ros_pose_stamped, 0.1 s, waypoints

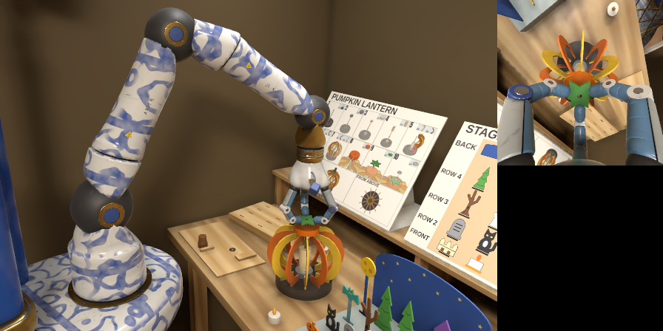R 441 -211 169, 0 0 -100, -17 99 0, 32, tips 0 -25 132, 21 11 132, -20 11 133. Base. Camera -342 -685 616, 73 60 -33, 64 -77 1
pose: {position: {x: 0.4413, y: -0.2111, z: 0.1694}, orientation: {x: -0.085, y: 0.996, z: 0.000, w: 0.002}}
gripper: {position: 0.0316}
thumb: {thumb_x: 0.0000, thumb_y: -0.0246, thumb_z: 0.1323}
index: {index_x: 0.0206, index_y: 0.0113, index_z: 0.1325}
middle: {middle_x: -0.0204, middle_y: 0.0113, middle_z: 0.1328}
base: {forward: 0.0000, left: 0.0000, turn_left: 0.000}

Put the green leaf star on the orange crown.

pose: {position: {x: 0.4415, y: -0.2110, z: 0.1615}, orientation: {x: -0.076, y: 0.997, z: 0.000, w: 0.000}}
gripper: {position: 0.0167}
thumb: {thumb_x: 0.0000, thumb_y: -0.0215, thumb_z: 0.1314}
index: {index_x: 0.0157, index_y: 0.0093, index_z: 0.1303}
middle: {middle_x: -0.0153, middle_y: 0.0084, middle_z: 0.1298}
base: {forward: 0.0002, left: 0.0005, turn_left: 0.000}
